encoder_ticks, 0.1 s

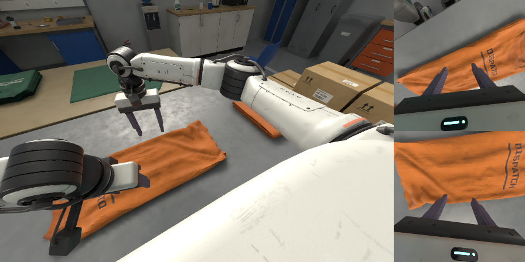R joints 84 9 -81 66 -96 96 -110, 529 -34 122, -5 1 -100, 25 97 -1, 76. L joints 83 32 -86 134 -108 93 84, 339 75 122, 22 -7 -97, 28 96 0, 76. Torso joints 361. Base. Head -28 50. Camera 138 -36 526, 57 -30 -76, -47 -88 0
3007,2153,1122,2796,960,3141,802,76,2993,2414,1066,3571,825,3104,3009,76,361,0,0,2048,1730,2616

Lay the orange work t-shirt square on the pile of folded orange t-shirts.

3004,2091,1106,2722,939,3109,705,77,2974,2325,1048,3520,793,3131,3135,76,361,0,0,2048,1731,2616
